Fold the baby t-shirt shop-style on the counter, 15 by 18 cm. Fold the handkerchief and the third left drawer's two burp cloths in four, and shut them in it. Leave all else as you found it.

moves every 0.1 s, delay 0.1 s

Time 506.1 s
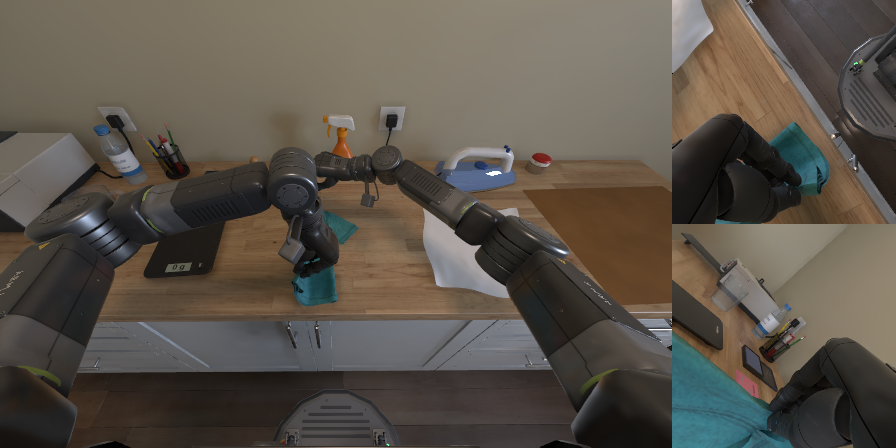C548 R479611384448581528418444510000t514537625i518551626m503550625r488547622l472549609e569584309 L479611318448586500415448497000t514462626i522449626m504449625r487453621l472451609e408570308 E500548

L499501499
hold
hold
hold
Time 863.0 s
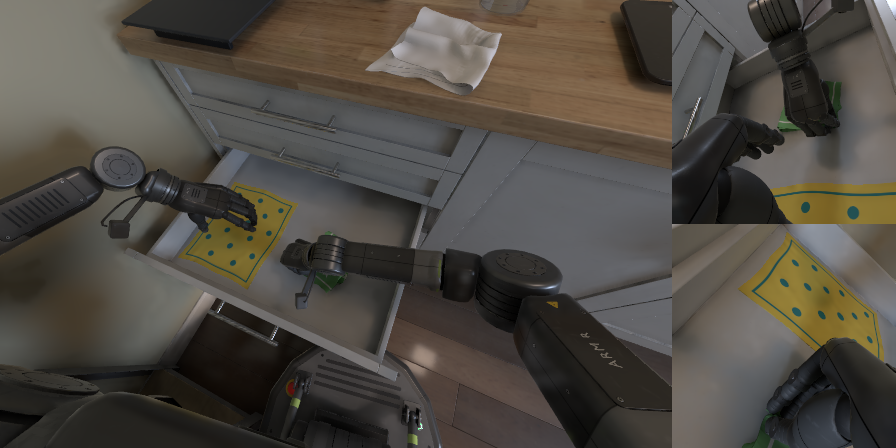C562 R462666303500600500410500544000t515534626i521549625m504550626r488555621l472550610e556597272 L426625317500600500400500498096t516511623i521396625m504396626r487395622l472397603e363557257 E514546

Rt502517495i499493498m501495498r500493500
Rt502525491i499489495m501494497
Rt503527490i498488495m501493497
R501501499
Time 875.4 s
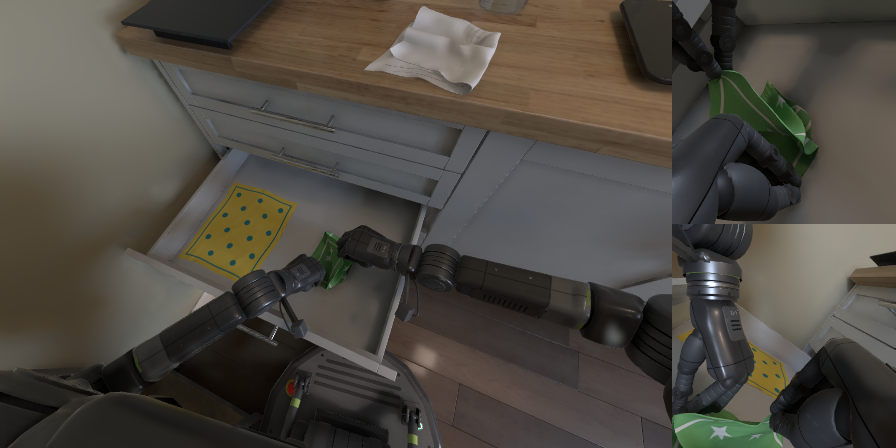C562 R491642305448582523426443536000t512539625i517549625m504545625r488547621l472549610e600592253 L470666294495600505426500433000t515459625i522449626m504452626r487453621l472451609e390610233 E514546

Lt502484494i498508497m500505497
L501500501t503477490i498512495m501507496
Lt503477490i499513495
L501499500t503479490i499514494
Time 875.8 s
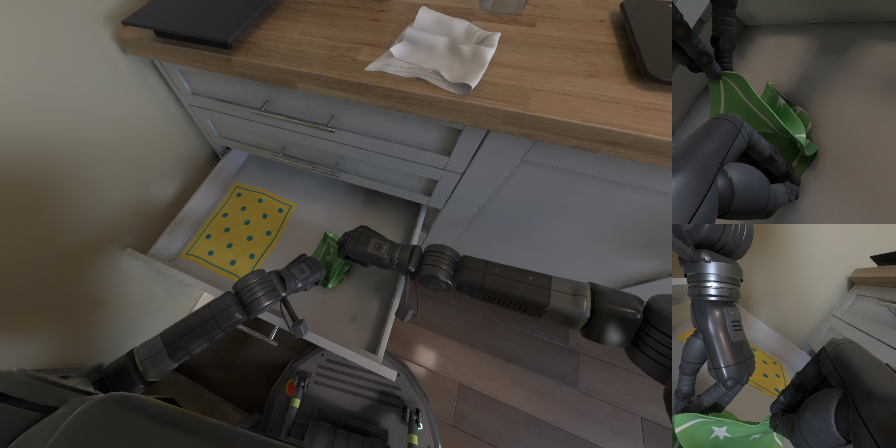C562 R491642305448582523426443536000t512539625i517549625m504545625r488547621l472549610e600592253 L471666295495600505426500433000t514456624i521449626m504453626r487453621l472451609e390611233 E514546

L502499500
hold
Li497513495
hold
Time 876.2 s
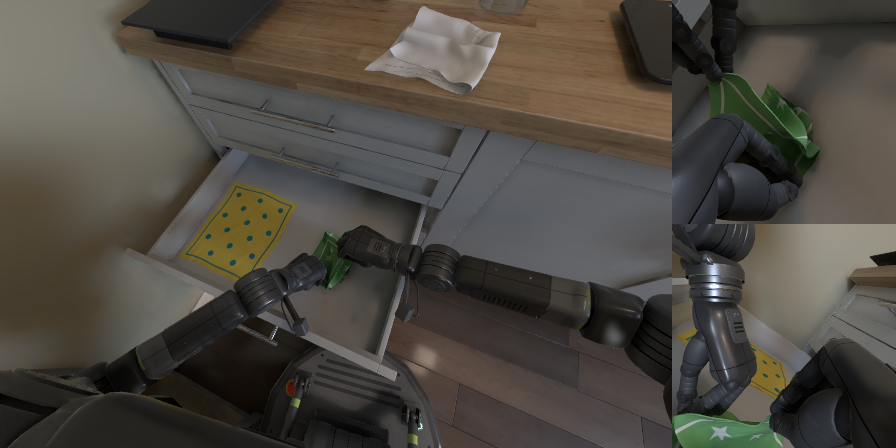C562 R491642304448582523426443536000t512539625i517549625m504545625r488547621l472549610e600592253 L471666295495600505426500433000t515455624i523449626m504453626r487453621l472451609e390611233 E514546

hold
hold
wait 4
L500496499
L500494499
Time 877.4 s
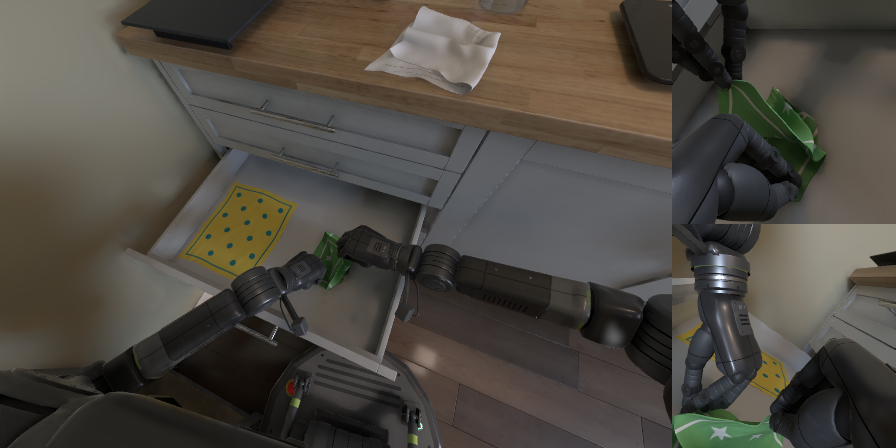C562 R491642304448582523426443536000t512539625i517549625m504545625r488547621l472549610e600592253 L471662295495600505426500433000t515455624i522450626m504453626r487453621l472451609e389610234 E514546

L500489499t500501501i499500500m500497500r500496500l500496500
L500491500t500502500i499499500m499497500
L500495500i500499500m499497500
Lt500499499i500501500
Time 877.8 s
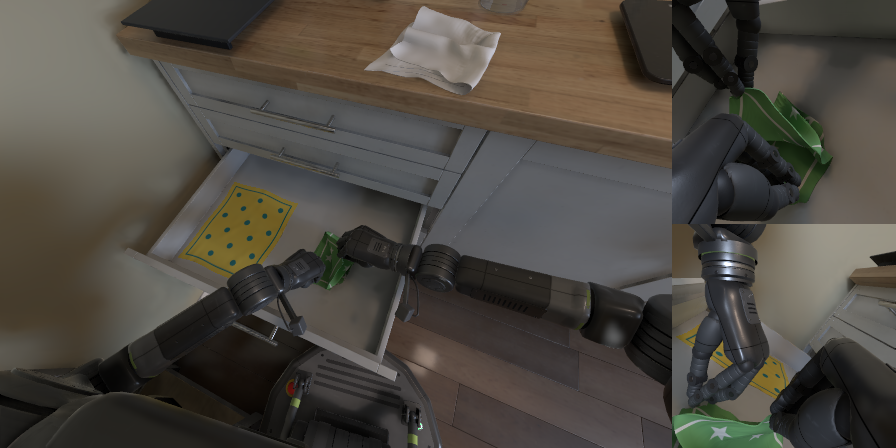C562 R491642304448582523426443536000t512539625i517549625m504546625r488547621l472549610e600592253 L471659295495600505426500433000t514459625i521450626m504450626r487449621l472447609e389610235 E514546

Lt501497499m500500499
Lt501496499
Lt501496499i500502499
Lt501496499m501501500
Lt501495499
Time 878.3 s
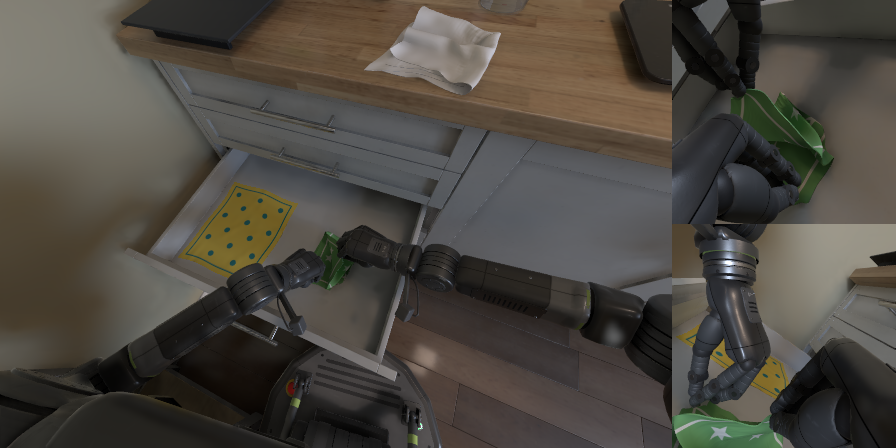C562 R491642304448582523426443536000t512539625i517549625m504545625r488547621l472549610e600592253 L471659295495600505426500433000t514458624i522449626m504449625r487449621l472447609e389610235 E514546

Lm500502500
Lt501498499i500501500m500500499r500498500l500499500
Lt501507500i500493501m500492500r500491501l499493500
Lt500516500i500485500m500487500r500485500l500486500
Lt500519500i500483499m500485500r500489499l501483500
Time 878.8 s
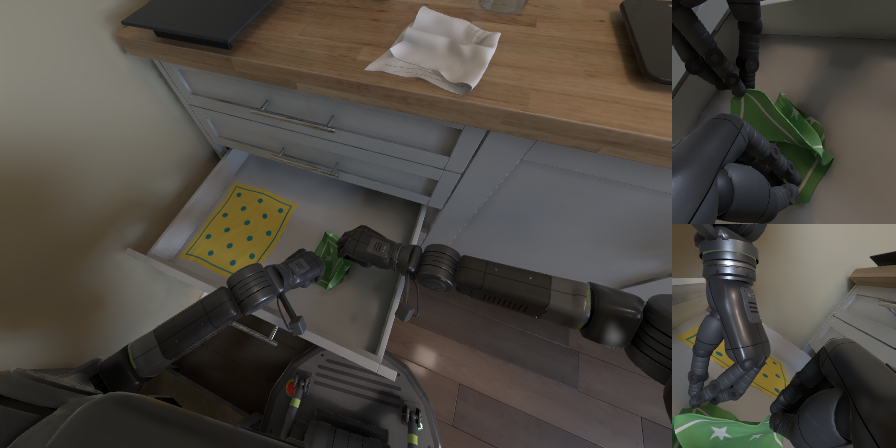C562 R491642304448582523426443536000t512539625i517549625m504545625r488547621l472549610e600592253 L471659295495600505426500433000t515460624i522445626m504445625r487443622l471443609e389610235 E514546

Lt500513500i499488499m500488500r500489500l502490500
Ll501494500
hold
hold
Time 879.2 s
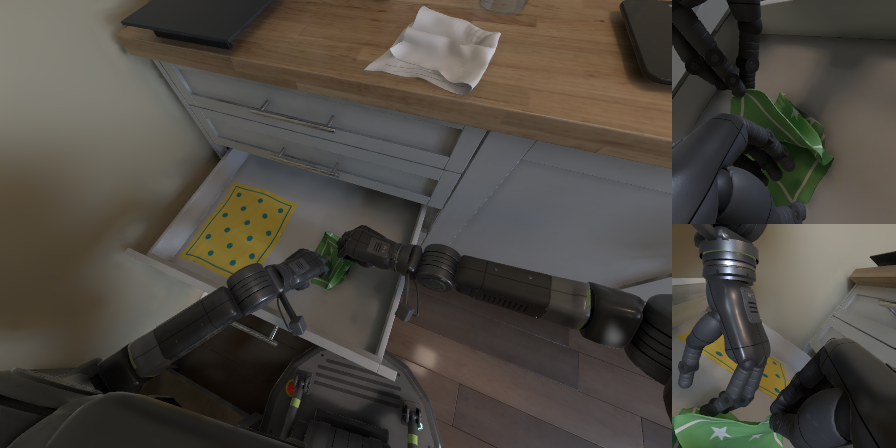C562 R491642304448582523426443536000t512539625i517549625m504545625r488547621l472549610e600592253 L471659295495600505426500433030t515476624i521431626m504431625r487431622l473429610e389610235 E514546

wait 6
L500500499
L500502499
L499504499
L499506498
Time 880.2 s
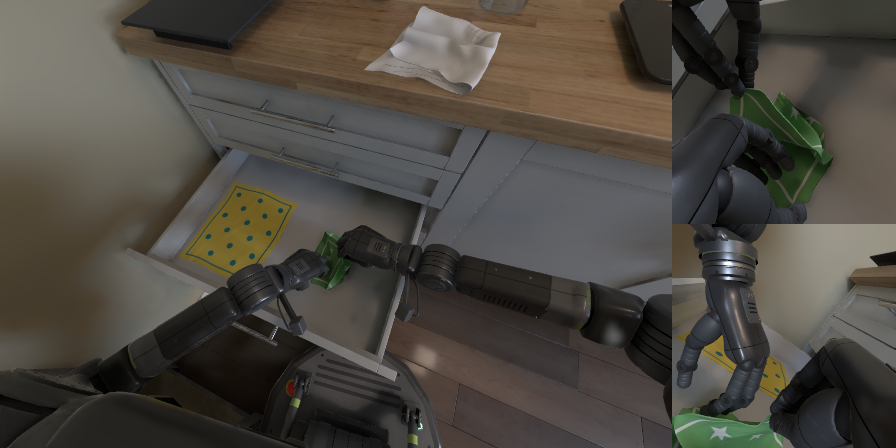C562 R491642304448582523426443536000t512539625i517549625m504545625r488547621l472549610e600592253 L471659295495600505426500433031t515476624i521430626m504430625r487430622l473428610e389610235 E514546

L499507498
L499507498
L499507498
L499507498
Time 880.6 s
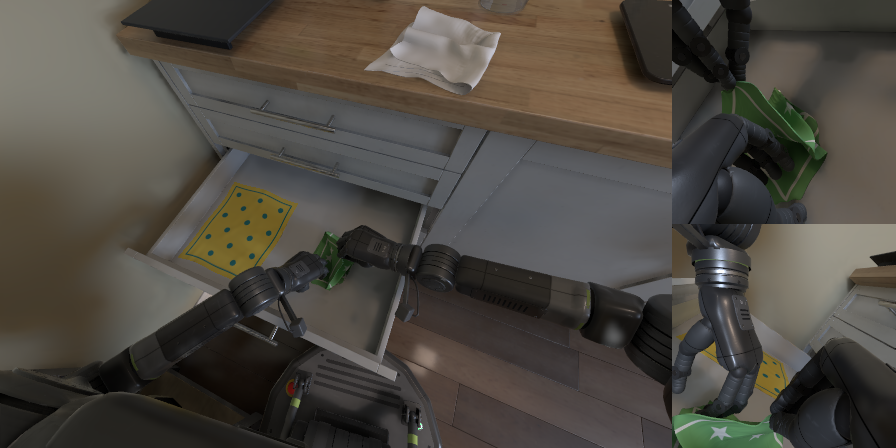C562 R491642304448582523426443536000t512539625i517549625m504546625r488547621l472549610e600592253 L470663294495600505426500433031t515476624i521430626m504430625r487430622l473428610e389610233 E514546

L499507499
L499506499
L500504499
L500501499
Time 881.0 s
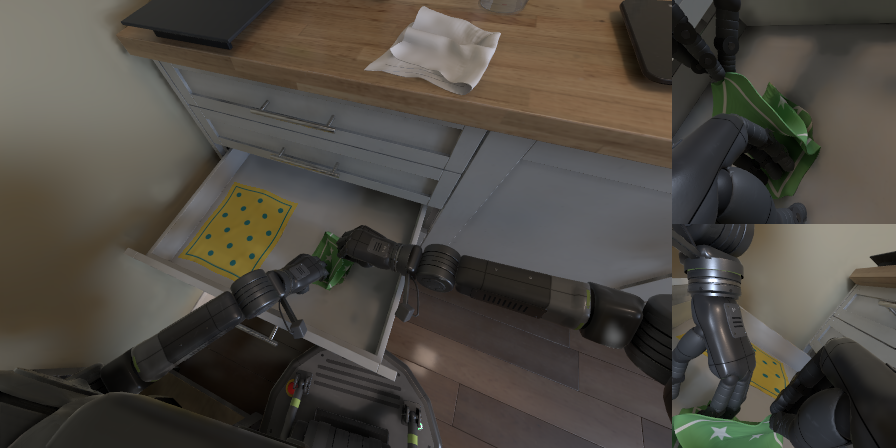C562 R491642304448582523426443536000t512539625i517549625m504545625r488547621l472549610e600592253 L470666294495600505426500433031t515476624i521430626m504430625r487430622l473428610e389610233 E514546

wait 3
L500500499
L500501499
hold
L500501500
Li500499500
hold
L499502499
hold
L499501499
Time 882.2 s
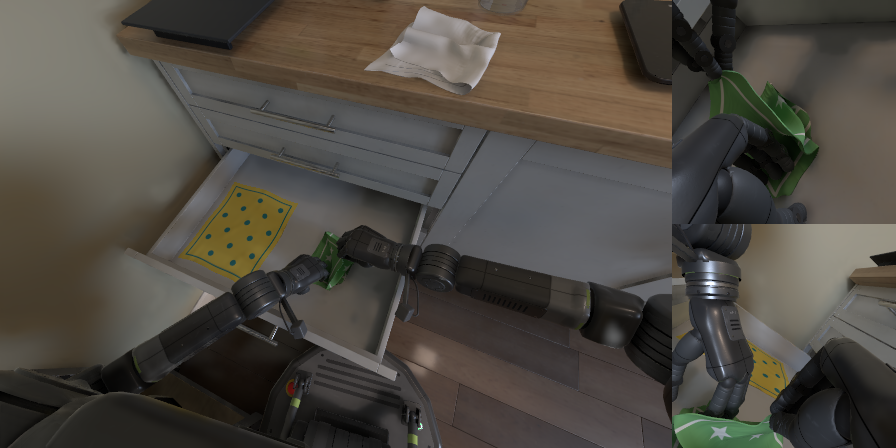C562 R491642305448582523426443536000t512539625i517549625m504545625r488547621l472549610e600592253 L470666294495600506426500433031t515476624i521431625m504430625r487430622l473428610e389610233 E514546

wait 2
L499501499501500499500t500495500i500504500m500505500r500506500l500505500
L499501499503500497500
L499501499503500497500i500504500m500505500r500506500
Lt500496500i500504500m500505500r500506500l500506500
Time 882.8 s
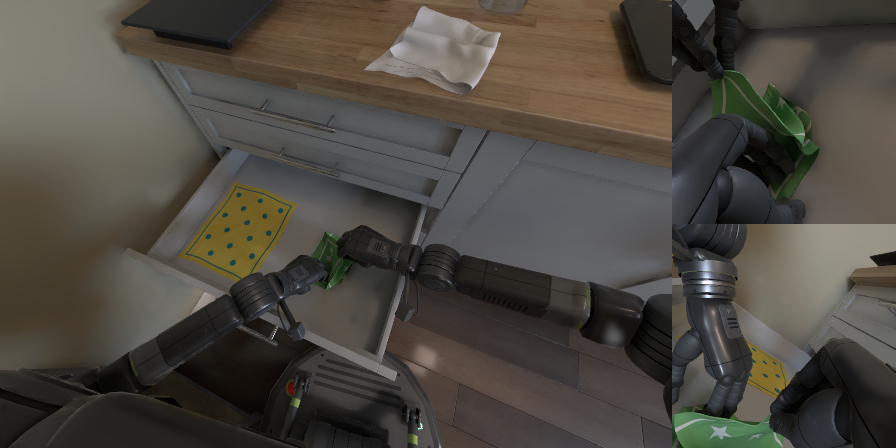C562 R491642305448582523426443536000t512539625i517549625m504545625r488547621l472549610e600592253 L470666294498600508426504433024t515473624i521434625m504435625r487435622l473432610e389610231 E514546

L501501500t500496500i500504500m500505500r500506500l500506500
Lt500495500i500504500m500505500r500506500l500506500
L501501501t500495500i500504500m500505500r500506500l500506500
L501501501t501494500i500504500m500505500r500506500l500506500
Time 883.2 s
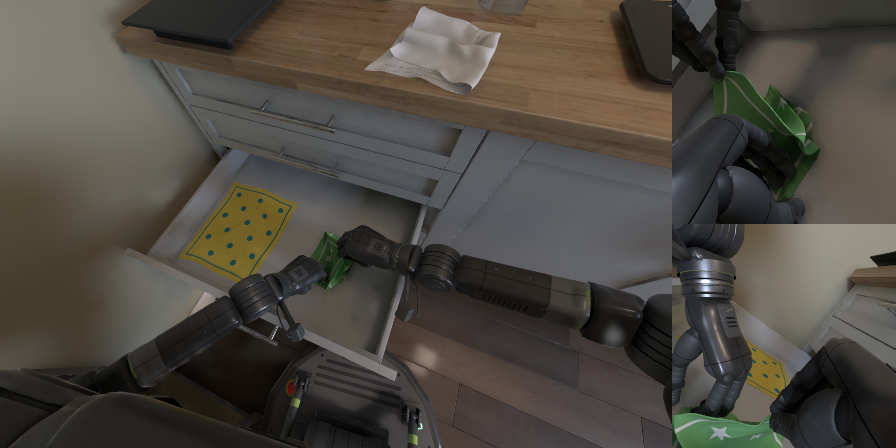C562 R491642305448582523426443536000t512539625i517549625m504545625r488547621l472549610e600592253 L470666294499600509426505433015t514470625i521439625m504441625r487443622l472440610e388609231 E514546

Lt501493500i500504500m500505500r500506499l500506500
L502501500t500493499i500505500m500505500r500506499l500506499
Lt500492499i500505500m500505500r500506500l500506499
L501500500t501493499i500505500m500506500l500505500
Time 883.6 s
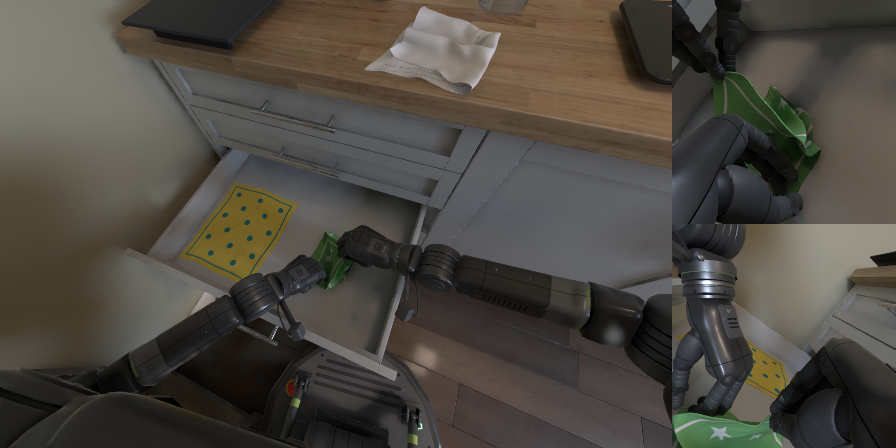C562 R491642305448582523426443536000t512539625i517549625m504545625r488547621l472549610e600592253 L471666294498600509426505433003t514464625i521445625m504448626r487451622l472448609e389610231 E514546

L500500500t501494500i500505500m500506500
Lt501495500i500505500
L500501500t500495500i500505499
Lt500494500i500505499
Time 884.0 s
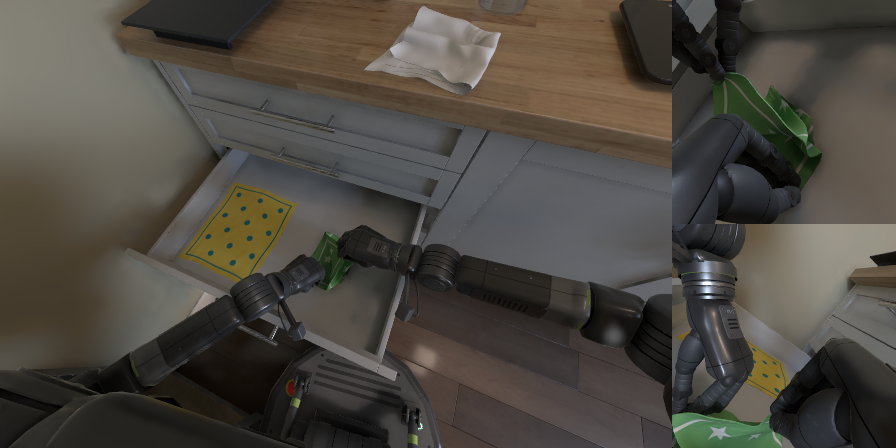C562 R491642305448582523426443536000t512539625i517549625m504545625r488547621l472549610e600592253 L471666295499600509426505433000t515460625i521449626m504453626r487453622l472451609e389610231 E514546

Lt500493499
Lt500493498m500502499
Lt501487495i499507498m500504498
Lt502478492i498512495m501505497
Lt502478492m501505497
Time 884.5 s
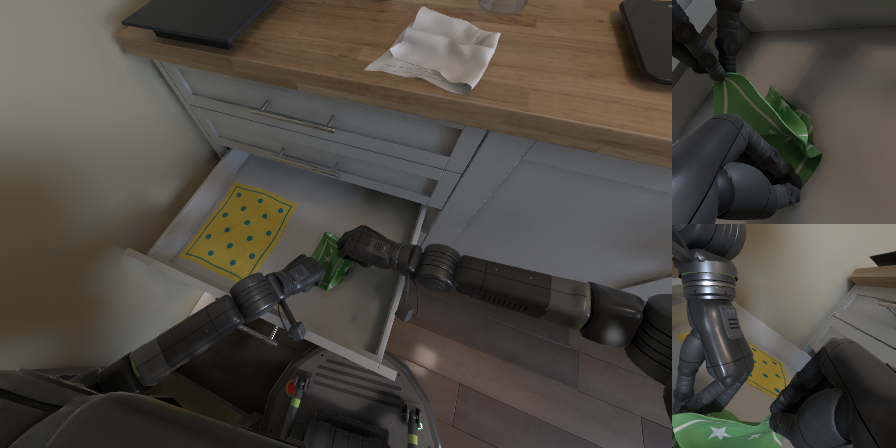C562 R491642305448582523426443536000t512539625i517549625m504545625r488547621l472549610e600592253 L471666295499600509426505433000t514457625i521450626m504454625r487453622l472451609e389610231 E514546

hold
hold
L500497499
L500495499
L500491500
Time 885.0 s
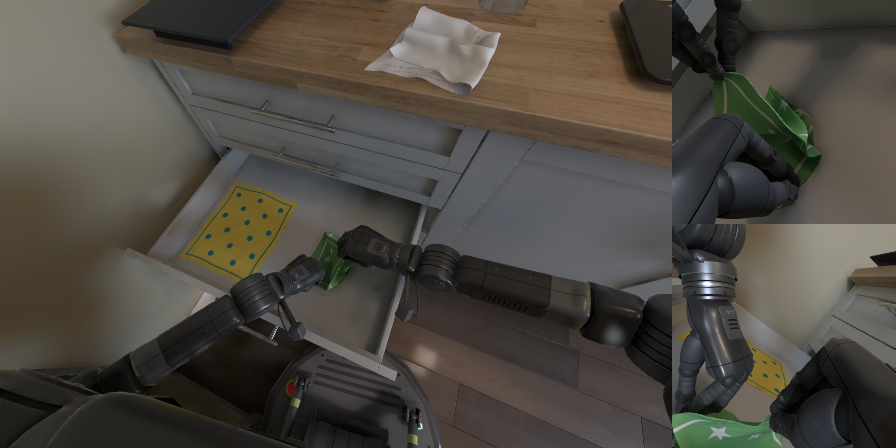C562 R491642305448582523426443536000t512539625i517549625m504545625r488547621l472549610e600592253 L471666294499600509426505433000t514456625i520449626m504454625r487453622l472451609e389610231 E514546

L500489500
L500487500
L500488499
L501489499t501499500i501503499m500498500r500498500l500499500
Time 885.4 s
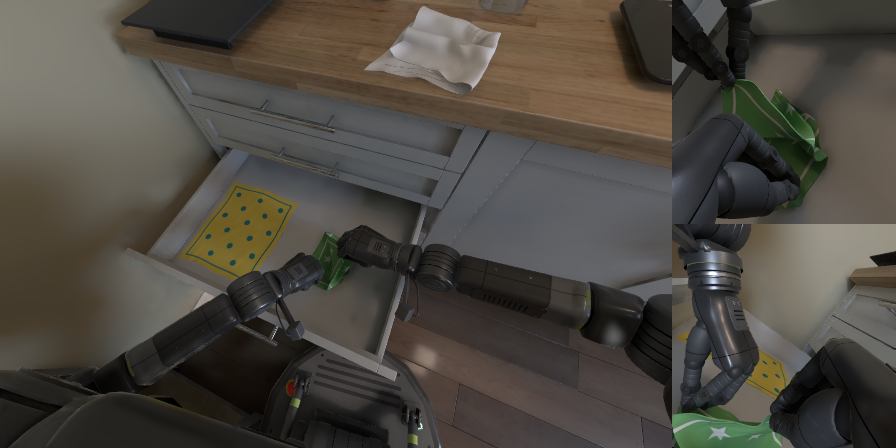C562 R491642305448582523426443536000t512539625i517549625m504545625r488547621l472549610e600592253 L471662295499600509426505433000t514456625i520449626m504454625r487453622l472451609e388609232 E514546

L501491499t501501499i501501499m500496500r500496500l500496500
hold
L500497500t500498499i499503499
Lt500494498i499504499m500500499
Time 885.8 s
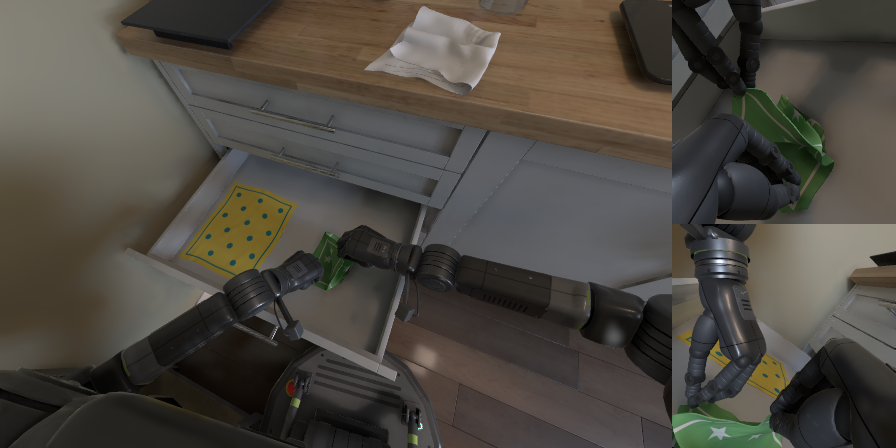C562 R491642304448582523426443536000t512539625i517549625m504545625r488547621l472549610e600592253 L471659294499600509426505433000t515458624i522448626m504451625r487449622l472447609e387609232 E514546

hold
Lt501496499m500501500
Lt501496499
hold
Lt501496499i500503499m500500499
Lt500497499m500500499
hold
Lm500501500
hold
hold
hold
Li500502499
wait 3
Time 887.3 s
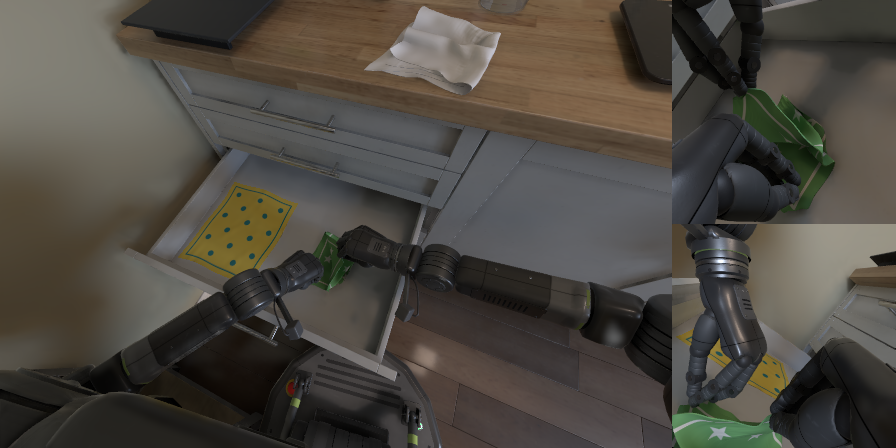C562 R491642304448582523426443536000t512539625i517549625m504546625r488547621l472549610e600592253 L471659295499600509426505433000t515457624i521448626m504450625r487449622l472447609e387609232 E514546

Lt501496498i499503499
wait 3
R501499500 L500500500t500497499i500502499m500499500r500499500l500499500
R502499500500500501500 L501500501500499500500t500505501i500495501m500492501r500492500l499493501
R503500501 L502501502500497500500t500517501i501484501m500486501r500485500l499487500
R504500502501500501500 L502501503499496499500t500521500i501481500m500484500r500481500l501483500
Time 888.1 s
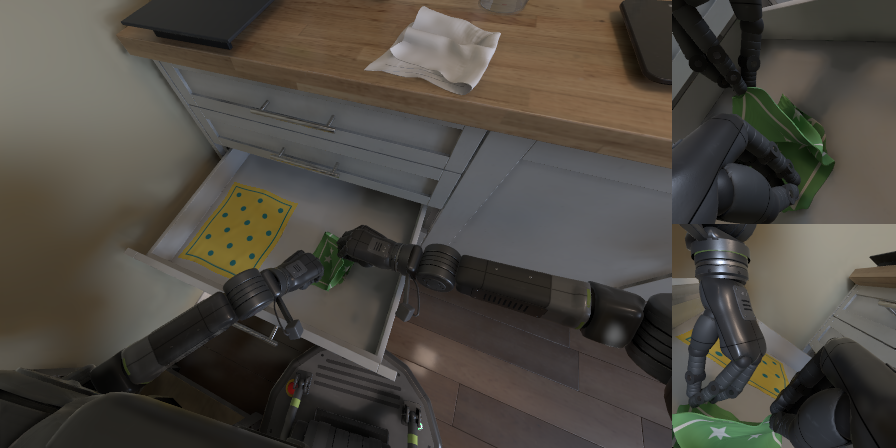C562 R491642305448582523427443536000t512539625i517549625m504546625r488547621l472549610e600591253 L471659295499600509426505432000t514460624i521445626m504446625r487444622l471443610e388609232 E514546

R505500502501500501500 L502502504499495499500i500485499m500485500r500487500l501487499
R506499502501500502500 L502502505499494500500r500493500l501491499
R506499502 L502502504499494500500t501502500i499498499
R506499502501500502500 L502502504499494500500
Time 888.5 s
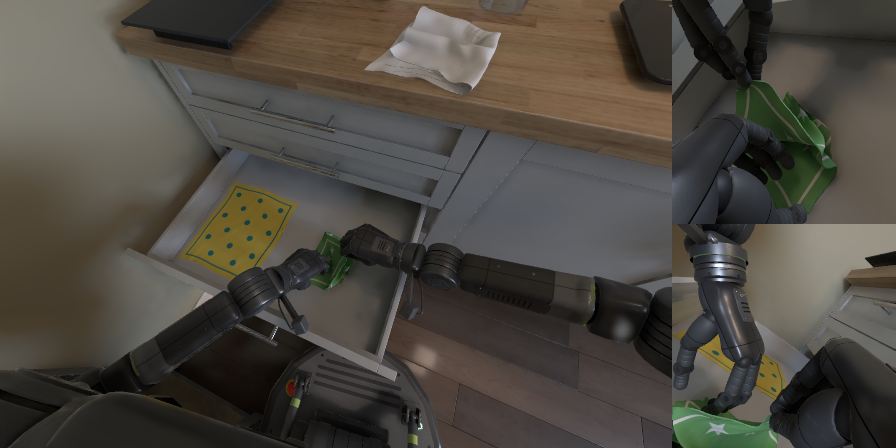C562 R493642306446581524428441536000t512539625i517549625m504546625r488547621l472549610e601588255 L472660297499600507432504427035t514478624i521428626m504429626r487428622l472427609e392612231 E514546

R505500502 L502502504499495500500
R505500502500499501500 L503502505499495500500
R505499502500499501500 L502502505499495499500
R504499501501500501500 L502502504499495499500
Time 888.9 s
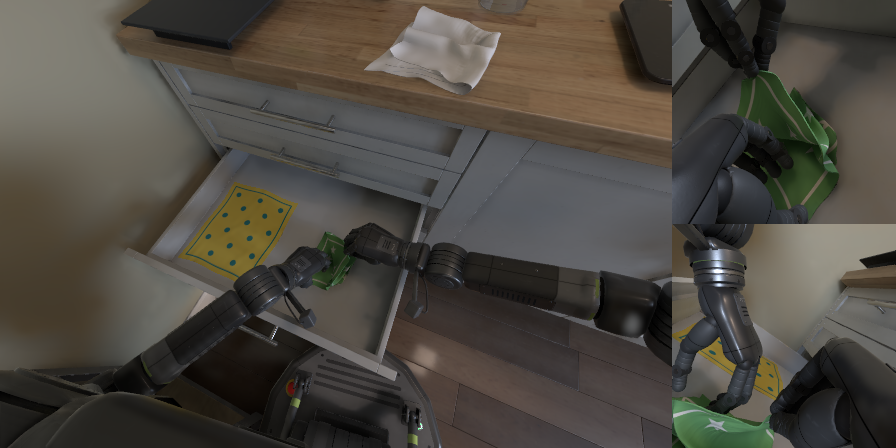C562 R495643307445580524428440535000t512539625i517549625m504546625r488547621l472549610e602584258 L473662299499600505437503422035t515478624i521428625m504428626r487428622l472426609e395615230 E514546

R503500500501500501500 L501501503500496500500
R502499501
R501499501500500501500 L501499501500499500500
hold
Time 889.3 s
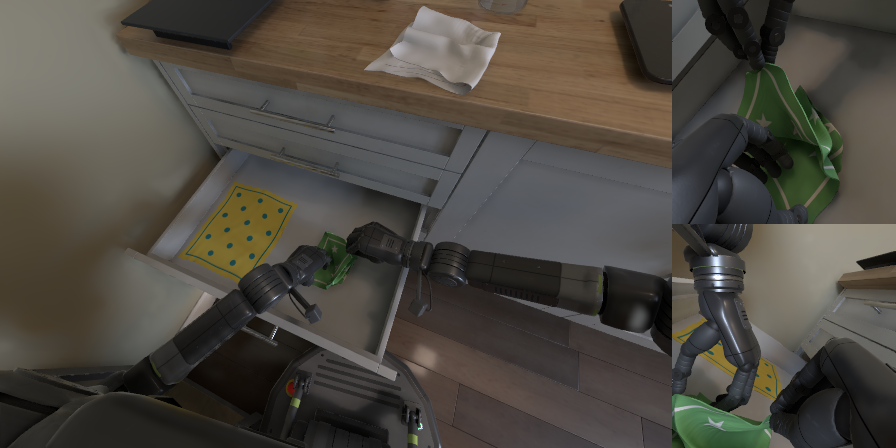C562 R496643308444579525429438534000t512539625i517549625m504546625r488547621l472549610e602583258 L473662300499600505441503419035t515478624i521428625m504428626r487428622l472426609e397616230 E514546

R500499499
hold
hold
L500501499
L500503499
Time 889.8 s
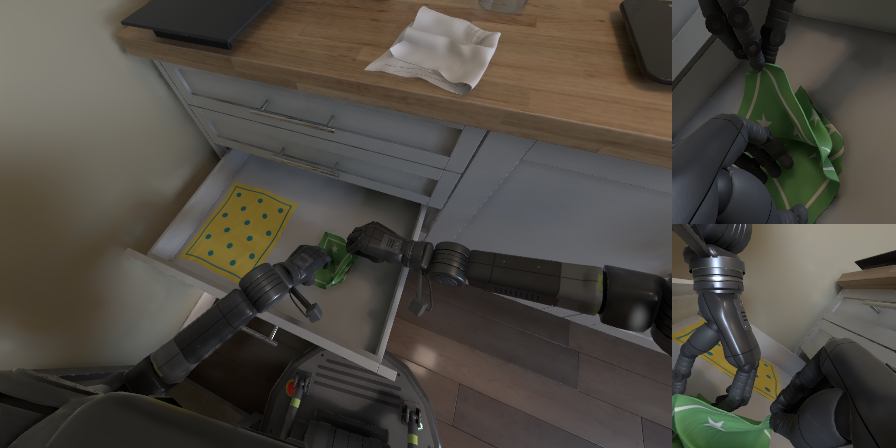C562 R496643308443578525430438535000t512539625i517549625m504546625r488547621l472549610e602583258 L473663300499600504441503419035t515478624i521428625m504428626r487428622l472426609e397616230 E514546

L500505499
L500505500
L500505499
L500504499
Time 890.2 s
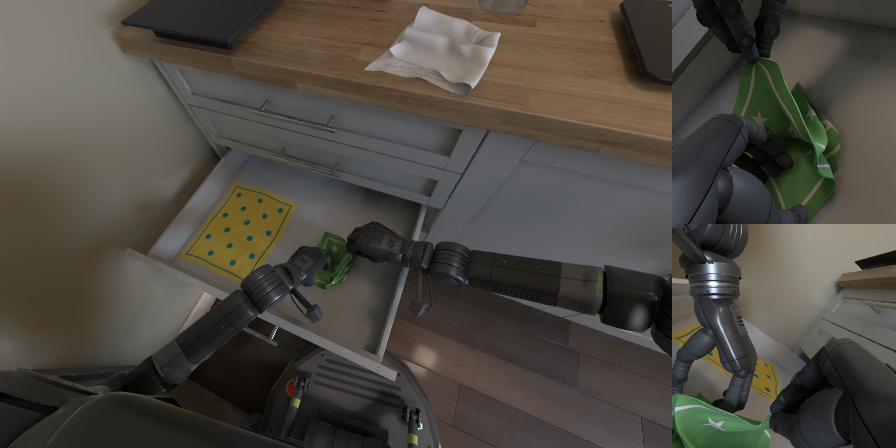C562 R497643308443578525430438535000t512539625i517549625m504546625r488547621l472549610e602583258 L473665300499600504441503419035t515478624i521428625m504428626r487428622l472426609e398616229 E514546

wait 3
Li500500501
L500500500
L500501500
hold
L500502499
Li500499500
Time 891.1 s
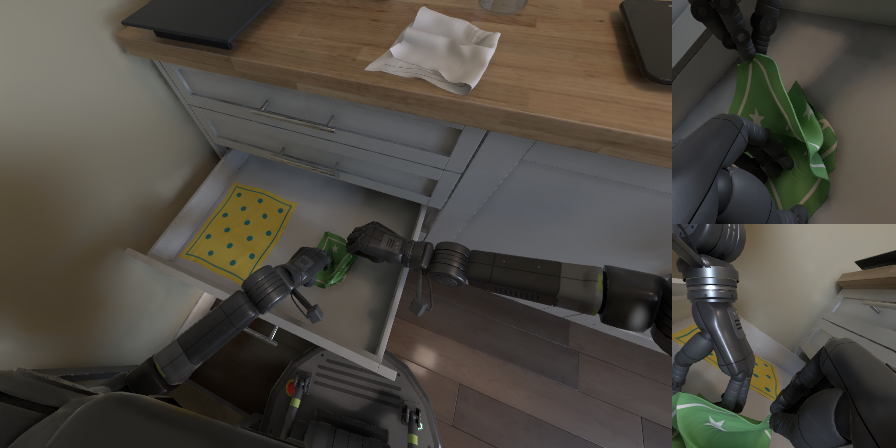C562 R497643308443578525430438535000t512539625i517549625m504546625r488547621l472549610e602583258 L473666300499600505441504419035t515478624i521429625m504428626r487428622l472426609e398616229 E514546

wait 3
L499502499
Li500498500
hold
Lt499500500
hold
hold
Lt500495500i500504500m500506499r500506500l500506500
L500502500m500506500
Lr500506500l500505500
Lt500496500i500504500m500505500r500506500l500505500
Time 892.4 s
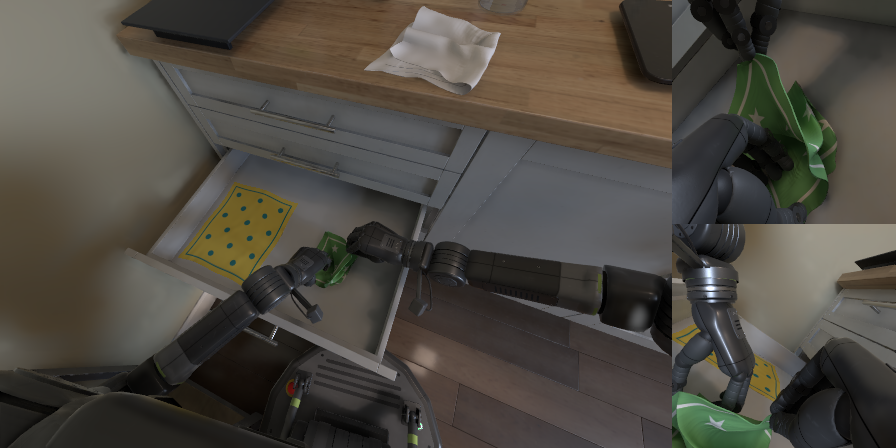C562 R497643308443578525430438535000t512539625i517549625m504546625r488547621l472549610e602583258 L473666300500600505441504419027t515474624i521431625m504433625r487433622l472431609e398616229 E514546

Lt500496500i500504500m500505500r500506500l500505500
Lt500496500i500504500m500505500r500506500l501505500
Lt500496500i500504500m500505500r500506500l501505500
Lt500496500i500504500m500505500r500506500l500505500
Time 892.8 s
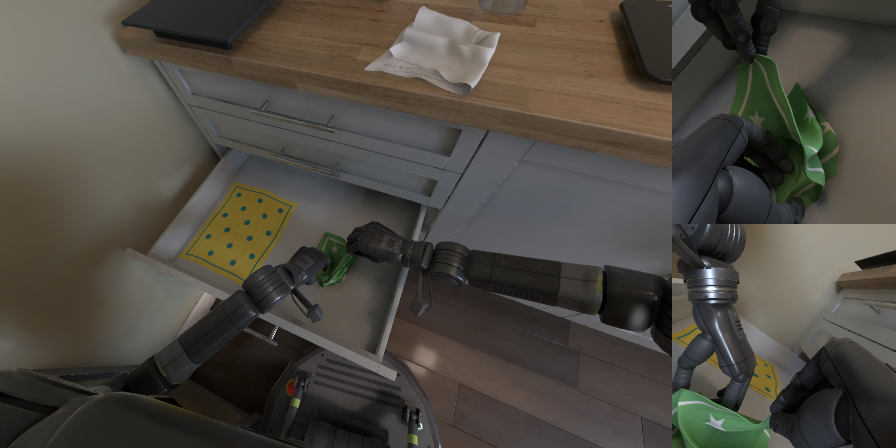C562 R497643308443578525430438535000t512539625i517549625m504546625r488547621l472549610e602583258 L474666301500600505441504419019t515470624i521434625m504439626r487440622l472437609e398616229 E514546

Lt500496500i500504500m500505500r500506500l500504500
Lt500496500i500505500m500505500r500506499l500504500
L499502498t500495500m500506500r500506499l500505500
Lt500495500i500505500m500506500r500506500l500505500
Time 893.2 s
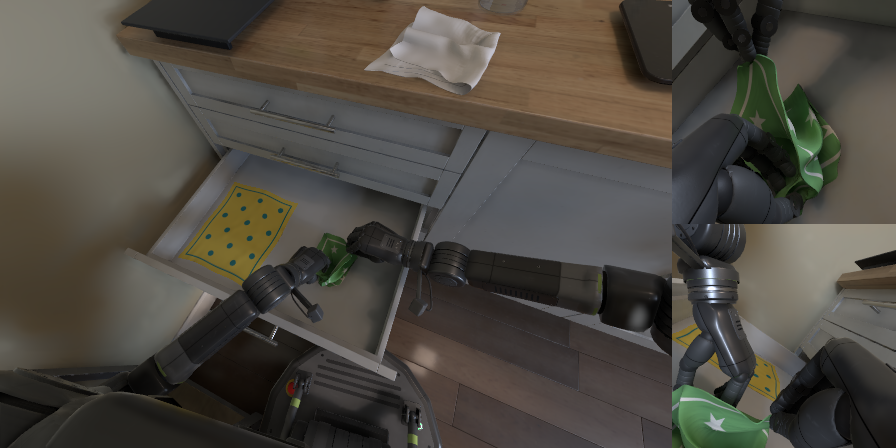C562 R497643308443578525430438535000t512539625i517549625m504546625r488547621l472549610e602583258 L474666301500600505441504419009t515466624i521438625m504445626r487448622l472442609e398616229 E514546

Lt500495500i500505500m500506500l500505500
Lt500495500i500505500m500506499l500505500
Lt500494500i500506500l500505500
L499502498t500492500i500504500
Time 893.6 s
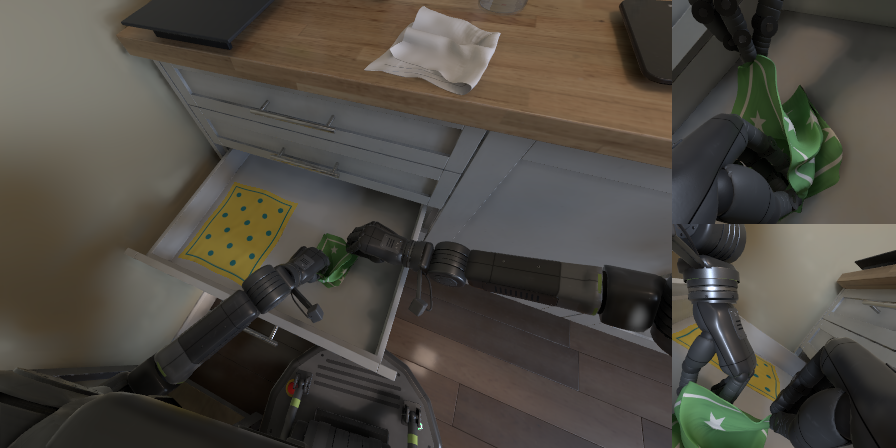C562 R497643308443578525430438535000t512539625i517549625m504546625r488547621l472549610e602583258 L474666301500600505441504419001t515462625i521442626m504451626r487453622l472449609e398616229 E514546

Lt500491499i500501499
Lt500490496i500507498m501505498
Lt501482494i500513497m501507497
Lt502476491i499516495m501508496
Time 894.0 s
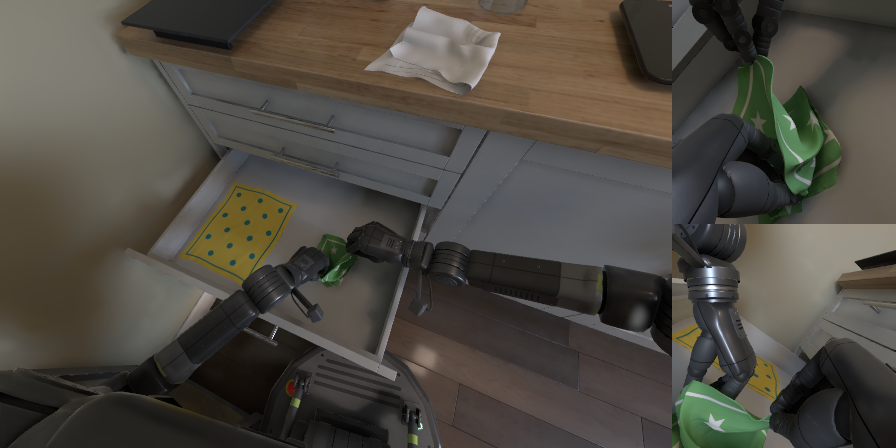C562 R497643308443578525430438535000t512539625i517549625m504546625r488547621l472549610e602583258 L474666301500600505441504419000t515460626i521443626m504450627r487453622l472451609e398616229 E514546

L499502499
hold
L500502500
hold
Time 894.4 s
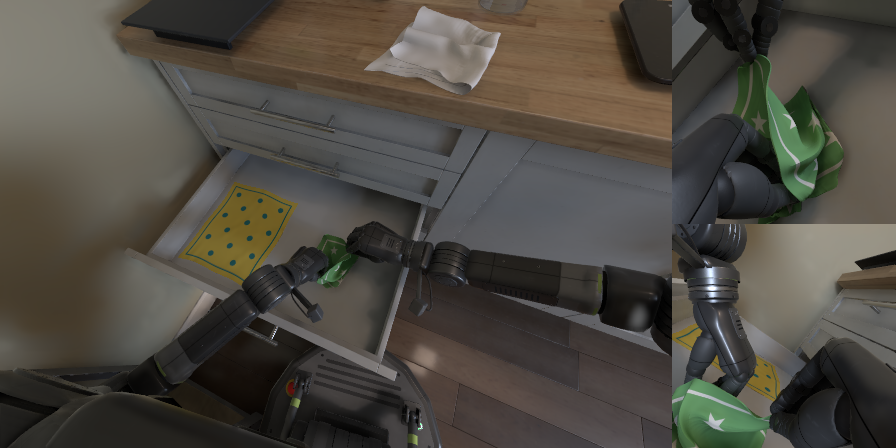C562 R497643308443578525430438535000t512539625i517549625m504546625r488547621l472549610e602583258 L473666301499600505441503419000t515460626i521446626m504450627r487453622l472451609e398616230 E514546

hold
L500502500
L501502501
hold
L501501500
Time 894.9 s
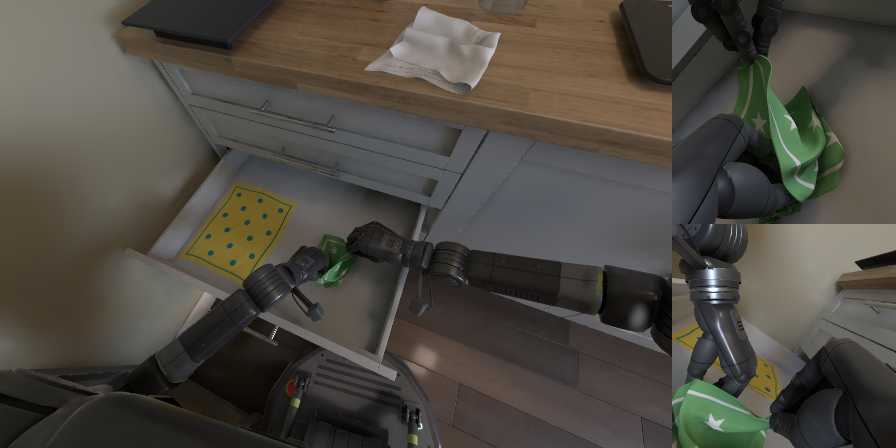C562 R497643308443578525430438535000t512539625i517549625m504546625r488547621l472549610e602583258 L474666301499600505441503419000t515460626i521446626m504450627r487453622l472451609e399617230 E514546

hold
L500502500
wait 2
L500501499
hold
L500502499
hold
